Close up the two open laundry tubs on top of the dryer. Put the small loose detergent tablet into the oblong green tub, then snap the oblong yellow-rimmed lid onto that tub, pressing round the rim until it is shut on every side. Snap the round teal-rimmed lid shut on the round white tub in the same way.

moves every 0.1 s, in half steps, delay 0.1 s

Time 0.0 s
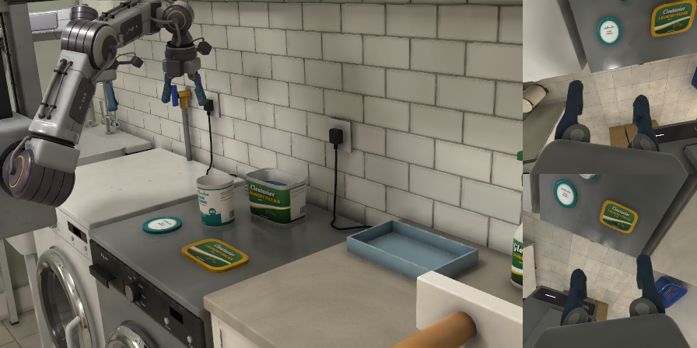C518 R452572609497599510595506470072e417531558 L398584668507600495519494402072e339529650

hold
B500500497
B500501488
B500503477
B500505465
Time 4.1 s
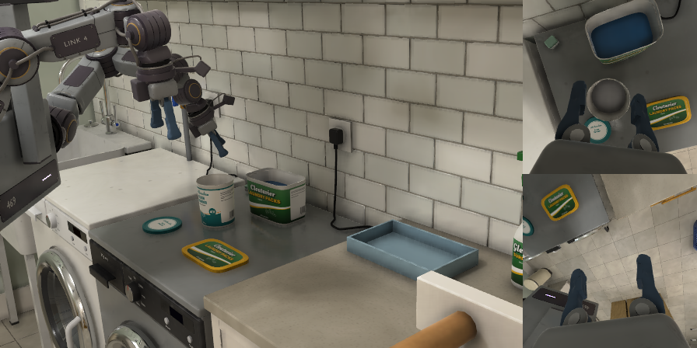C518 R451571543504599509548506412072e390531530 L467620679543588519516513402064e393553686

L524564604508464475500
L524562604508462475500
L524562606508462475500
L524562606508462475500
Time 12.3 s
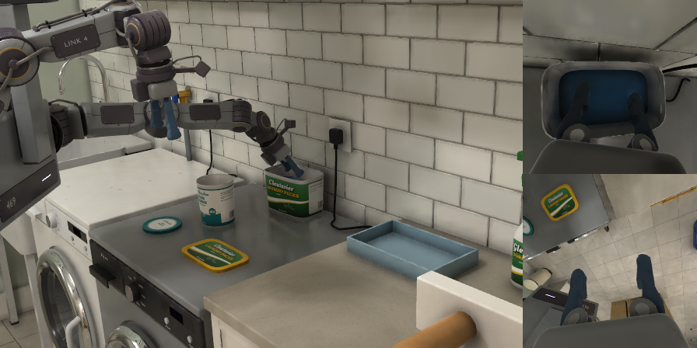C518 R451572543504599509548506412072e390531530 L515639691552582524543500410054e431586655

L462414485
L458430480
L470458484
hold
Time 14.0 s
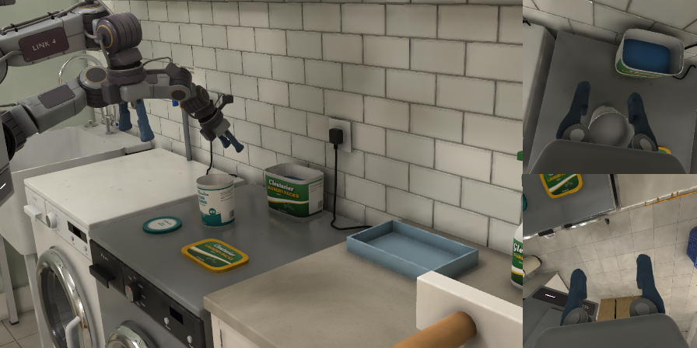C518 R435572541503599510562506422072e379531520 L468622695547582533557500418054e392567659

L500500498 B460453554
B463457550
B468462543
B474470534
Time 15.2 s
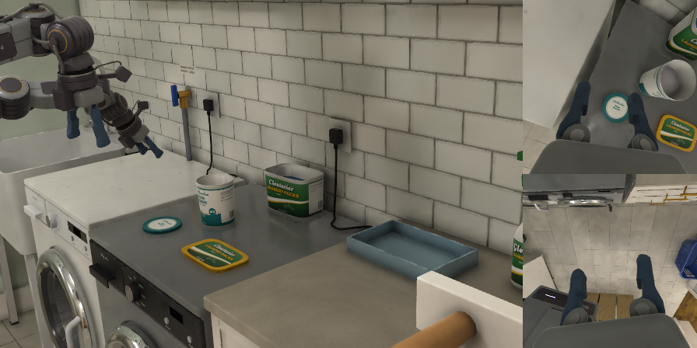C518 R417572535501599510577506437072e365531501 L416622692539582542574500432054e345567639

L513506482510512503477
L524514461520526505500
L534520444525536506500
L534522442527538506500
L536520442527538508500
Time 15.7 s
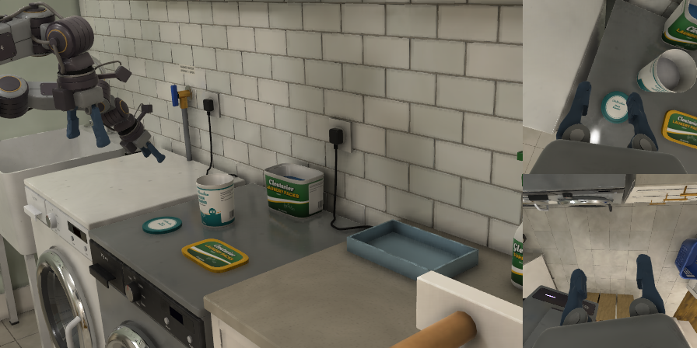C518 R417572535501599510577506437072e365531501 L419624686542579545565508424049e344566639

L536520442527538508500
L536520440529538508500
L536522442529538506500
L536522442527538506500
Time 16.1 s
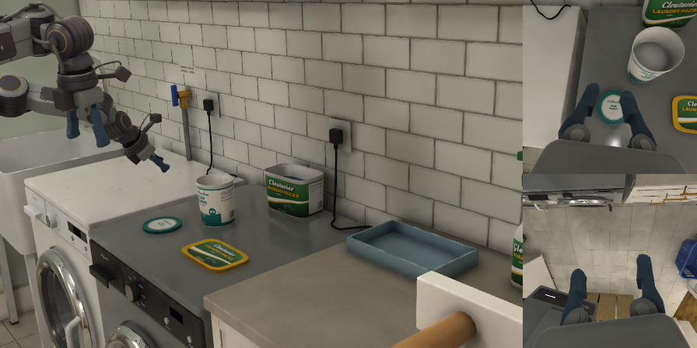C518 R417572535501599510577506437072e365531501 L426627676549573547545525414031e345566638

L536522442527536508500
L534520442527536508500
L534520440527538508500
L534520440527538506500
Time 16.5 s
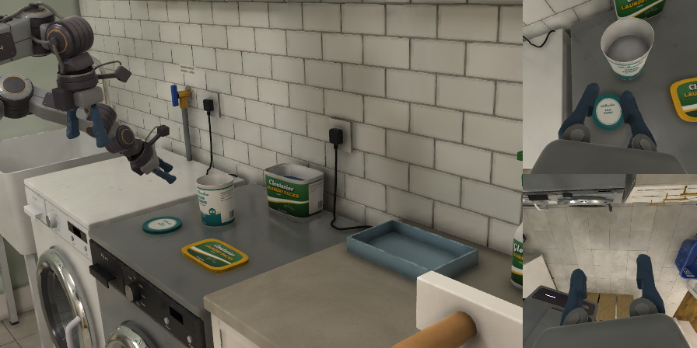C518 R417572535501599510577506437072e365531501 L432631666557567548524542412031e349566635

L536522442527538506500
L536522442527538506500
L536520440527538508500
L534520440529538508500
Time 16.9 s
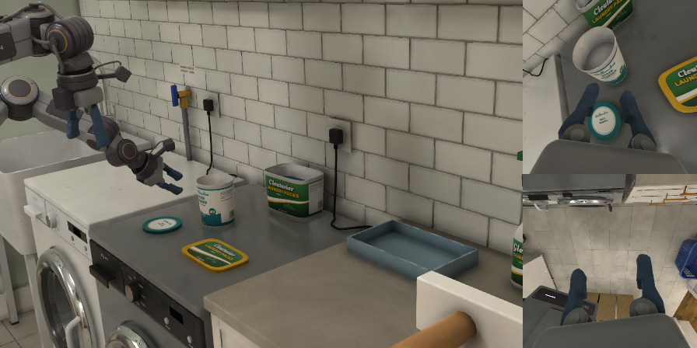C518 R417572535501599510577506437072e365531501 L439635656565562544502557418031e353567631

L536520440529536508500
L534522440527536508500
L534522440527538506500
L534520440527538506500
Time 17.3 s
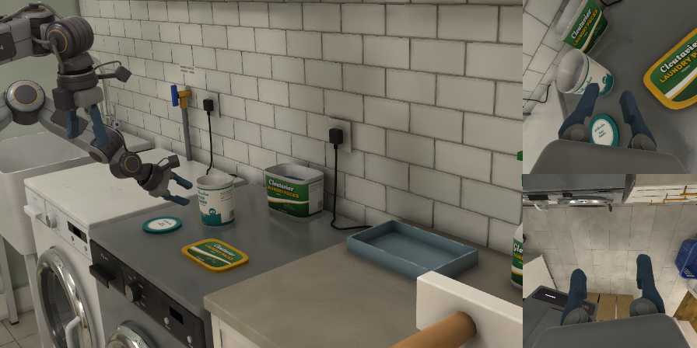C518 R417572535501599510577506437072e365531501 L445639645571558539481570431031e359569625

L534522440527538506500
L534522440527538508500
L534522440527538508500
L534520440529538508500
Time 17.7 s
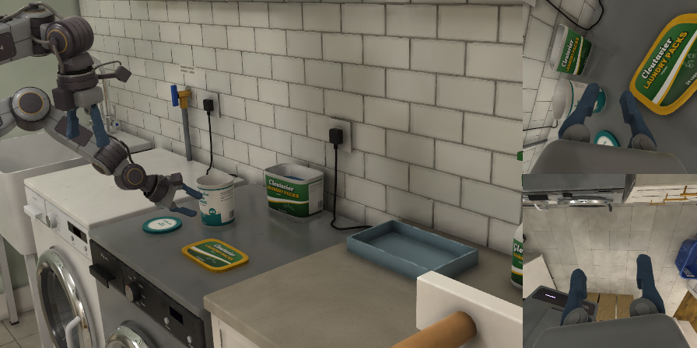C518 R417572535501599510577506437072e365531501 L451643634577555532464579450031e363572619

L534522440529536506500
L536530440527536506500
L538542445525534506500
L538560461520526505500
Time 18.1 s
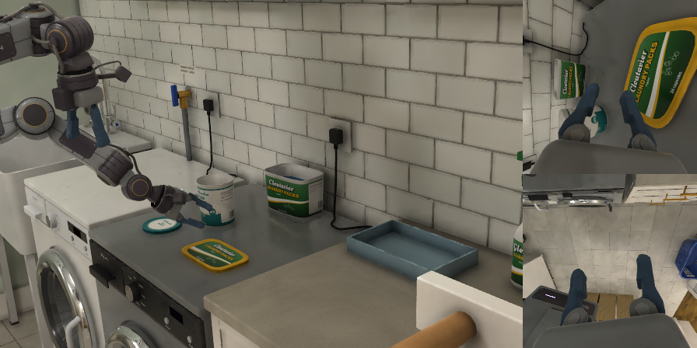C518 R417572535501599510577506437072e365531501 L458647624581554523451584475031e367577612

L533576480512516504500
L519572495
L508556499
L500532502
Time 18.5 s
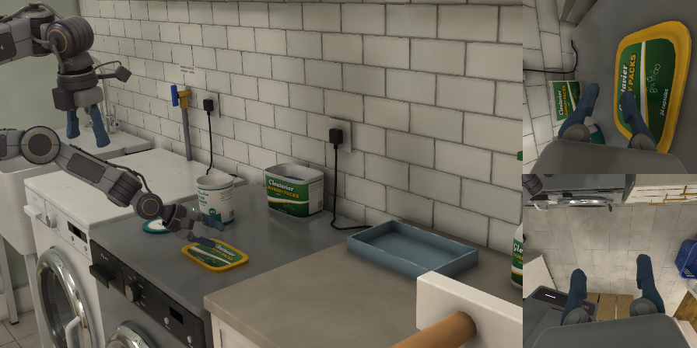C518 R417572535501599510577506437072e365531501 L464658619582555518447584489031e370592605

L500514502
hold
hold
hold
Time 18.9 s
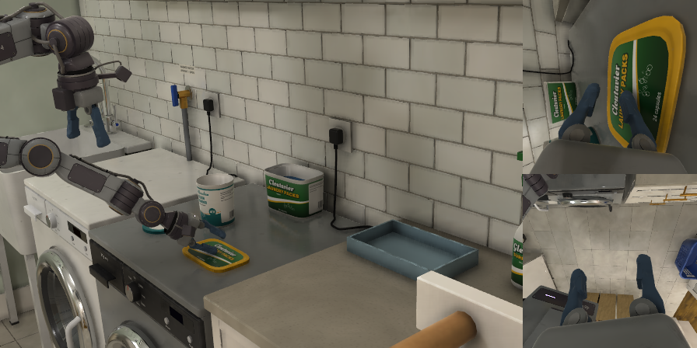C518 R417572535501599510577506437072e365531500 L464661619582554518447584489029e369596604

L474506482
L449504463
L428504448e505420509
L423506445e502434502
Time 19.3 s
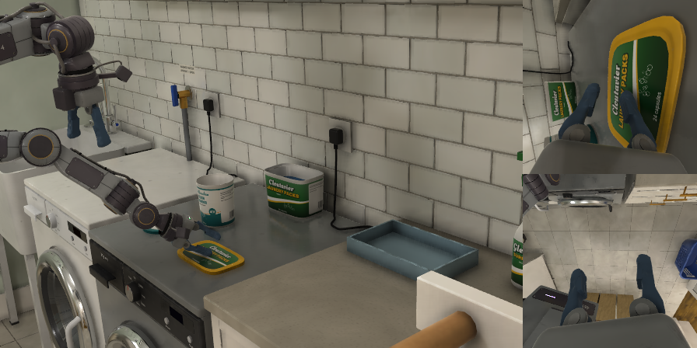C518 R417571535501599510577506437072e365531500 L460661615582554518448584489030e370591605

L424506449e500446498
L424506449
L424506447
L424506447
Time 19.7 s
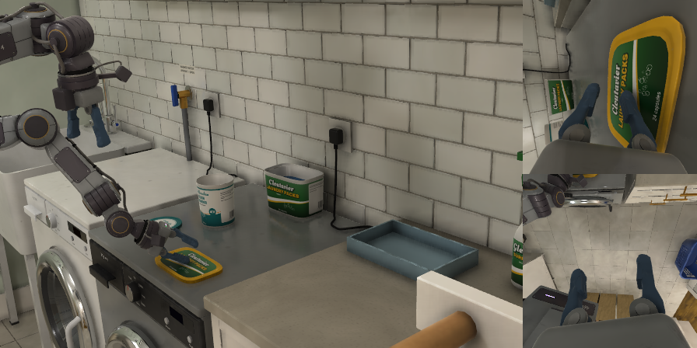C518 R417571535501599510577506437072e365531500 L447661606582553518448585489030e370580606

L426506447
L430506450
L450506465
L471502478500500500500
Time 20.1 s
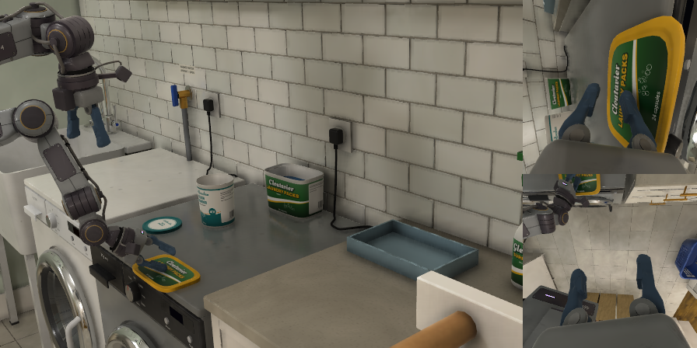C518 R417571535501599510577506437072e365531500 L435661597582554518448584489029e369576605

L479480477502496488500
L473460464508490475500
L462458438511488465500
L455472417512486459500
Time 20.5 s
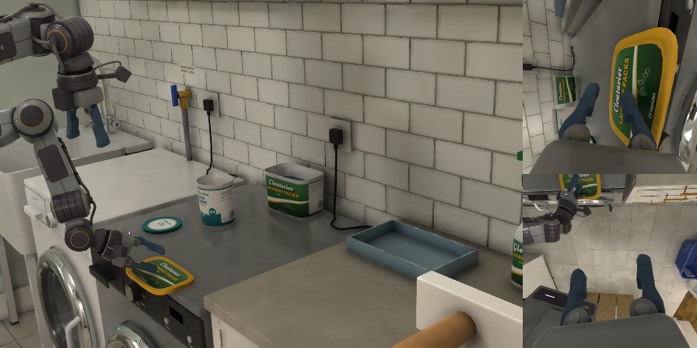C518 R417572535501599510577506437072e365531500 L430658592586546523455589490031e369576605

L449486402512488457500
L448498406512488457500e470688496
L459522434513486461500e468646471
L475546464513484461500
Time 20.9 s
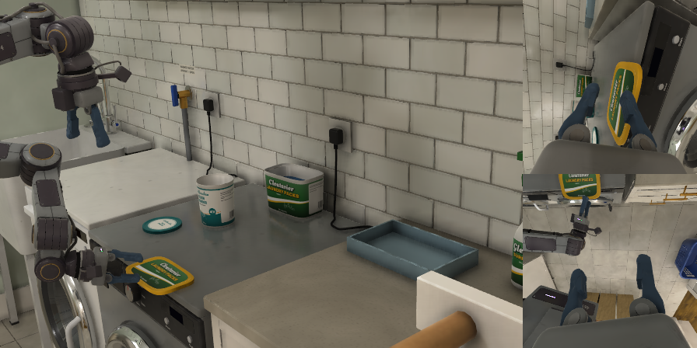C518 R417572535501599510577506437072e365531501 L422656576592523531478597493031e368600604

L494562485511488465500
L510564497508492471500
L531544512505496480500
L546520520
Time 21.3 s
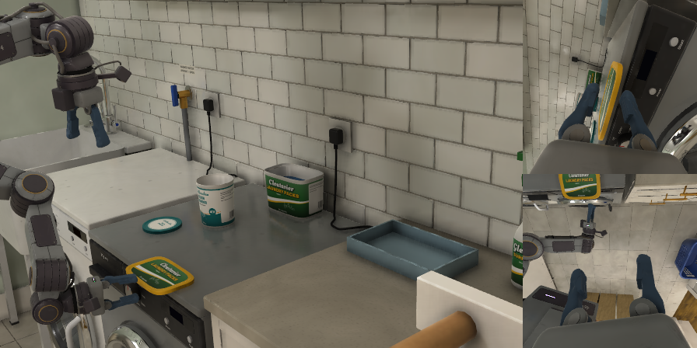C518 R417572535501599510577506437072e365531501 L421666573592503539497600499031e365614592

L557504524
L555500524500500500500
L538498517
L519498509
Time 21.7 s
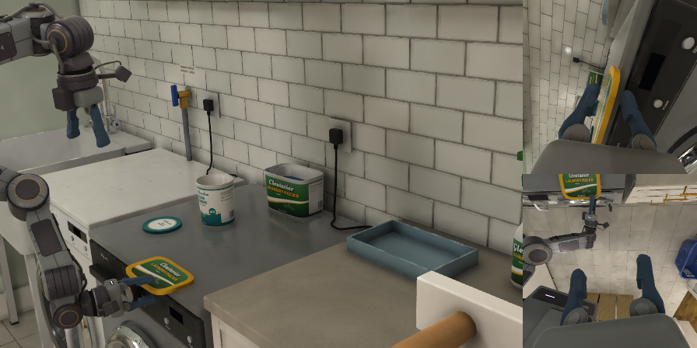C518 R417571535501599510577506437072e365531501 L430668577592499540501600500031e366613585

hold
hold
hold
L500500502500500500469
hold
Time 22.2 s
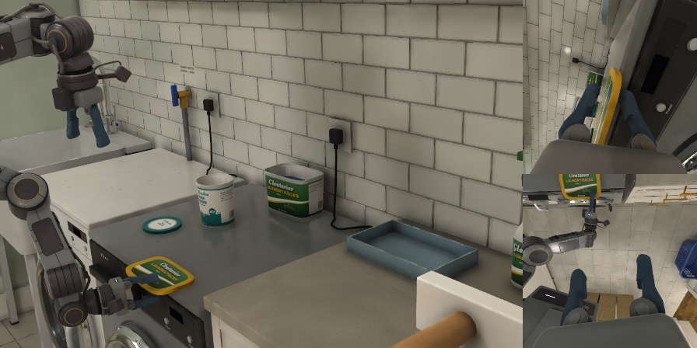C518 R417572535501599510577506437072e365531501 L431667578592500539500600500031e366612584

hold
hold
hold
hold
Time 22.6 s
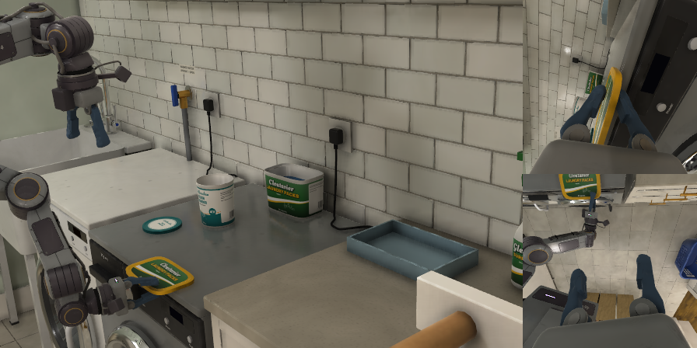C518 R417572535501599510577506437072e365531501 L431667578592500539500600500008e366612584

hold
hold
hold
hold
L515476510
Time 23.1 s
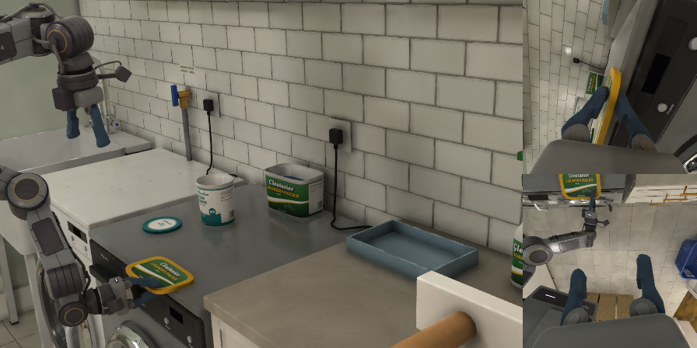C518 R417572535501599510577506437072e365531501 L431667578592499539501600501005e366612584

L531450522
L559436542
L579434555
L579424555
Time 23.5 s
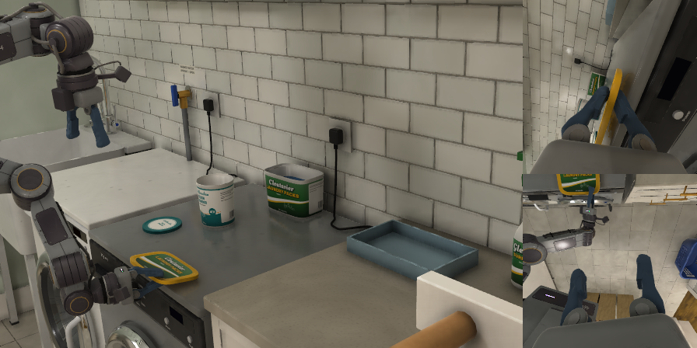C518 R417572535501599510577506437072e365531500 L436661581592500540500600500003e368607587

L568408548e518422513
L550390535
L535380523
L526374516
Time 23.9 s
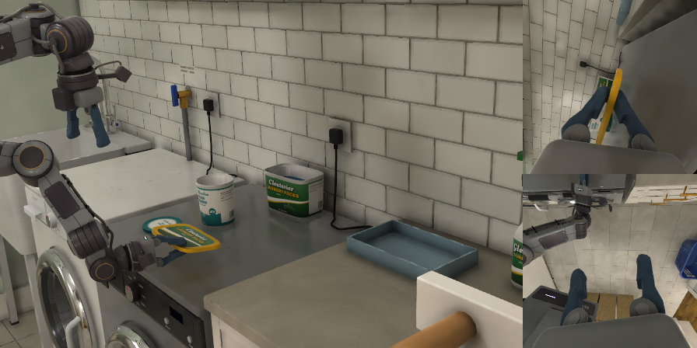C518 R417572535501599510577506437072e365531501 L449646590592500539500600500003e372594590

L522374513500500500500
L520374513
L518380513
L513416508
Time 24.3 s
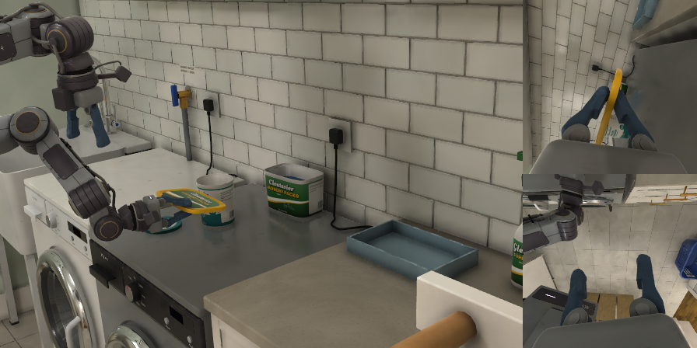C518 R417572535501599510577506437072e365531501 L453624593592500539500600500003e371576595

L507458505
L502488500
hold
hold
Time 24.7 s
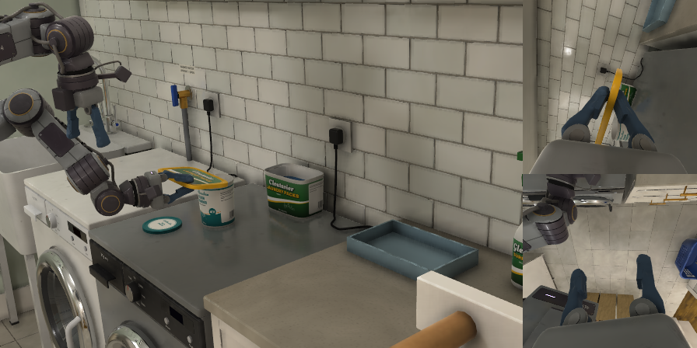C518 R417572535501599510577506437072e365531501 L454613594592500539500600500003e370569597

B501501500
B507503497
B517507492
B529513487
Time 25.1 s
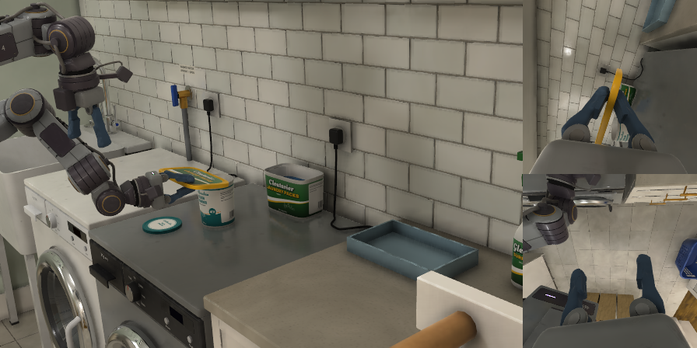C518 R418572535501599510577506436072e366531501 L456613594592500539500600500003e371569597

B540518483
B549521479
B555523476
B559525475
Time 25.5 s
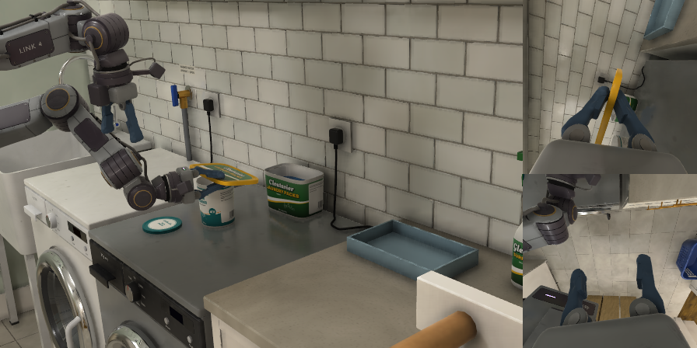C518 R434572541501599510573506432072e378531509 L475613598594500534500600500003e387569605

B559526474
L502500502500500502500 B557525475
B552522477
B545519480
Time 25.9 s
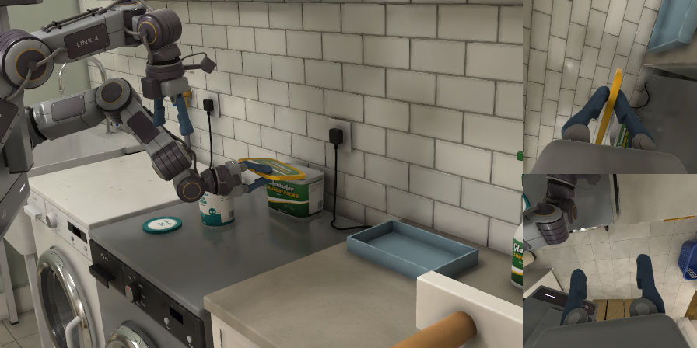C518 R456571549502599510568506427072e398531520 L501613602596501527499600500003e414569615

B536515484
B525511489
L496502497 B513506495
hold
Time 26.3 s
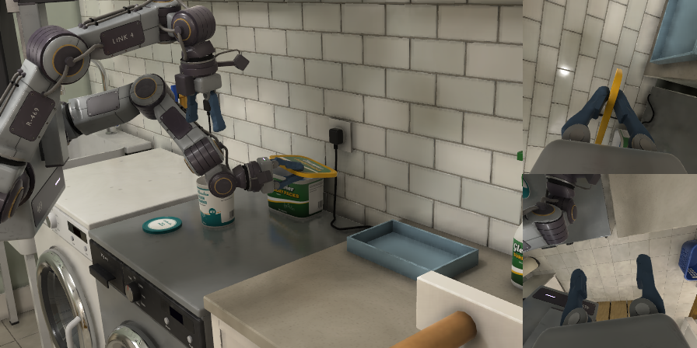C518 R469571551503599510565506424072e411531526 L517613603597501522499600500003e432569620

hold
hold
hold
hold
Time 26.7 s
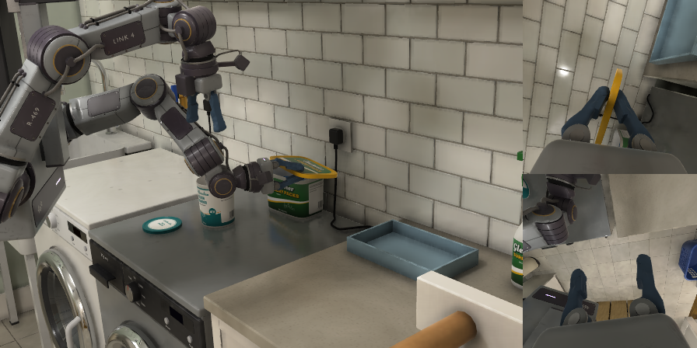C518 R469572551502599510565506424072e412531527 L516613603597501522499600500003e433569621

hold
L490508543502496498500
L482514586503490494500
L473520621503486494500
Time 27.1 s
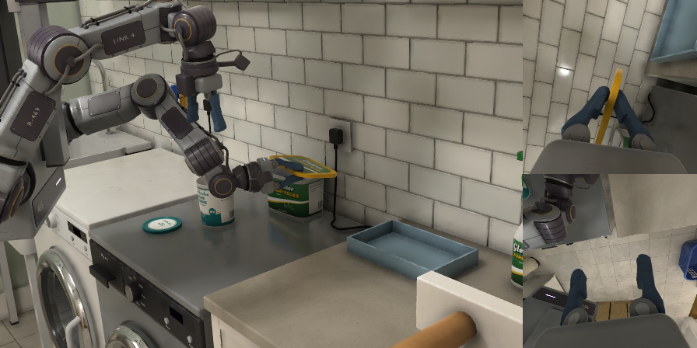C518 R469571551502599510565506424072e412531527 L516614606597500524500600500003e433569621

L472522627503484492500
L472522627503484492500
L472522627505484493500
L472522627505484495500
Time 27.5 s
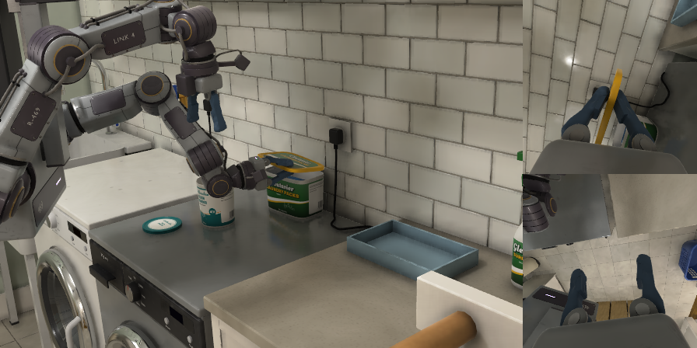C518 R469571551502599510565506424072e412531527 L511617628595495532504600502003e433569633

L472522627505484495500e492506541
L472522627503486492500
L477526624503486492500
L491534612503488494500
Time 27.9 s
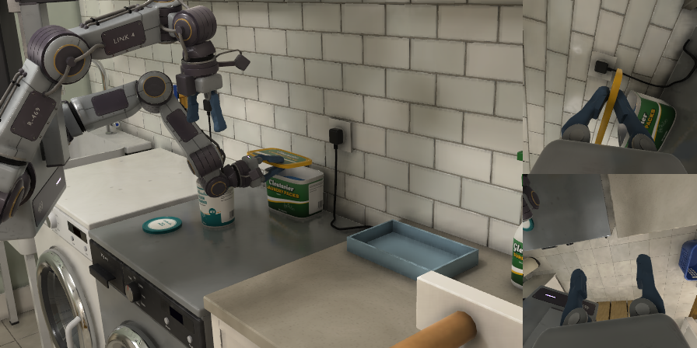C518 R469571551502599510565506424072e412531527 L506621651591491540508600505003e431570641

L511546594503488496500
L531556569
L544558544
L535542521
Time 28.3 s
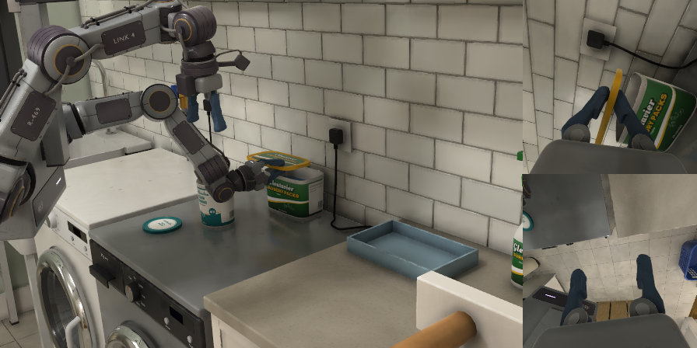C518 R469572551503599510565506424072e412531527 L508629667588487545510599508003e432577643

hold
hold
hold
hold
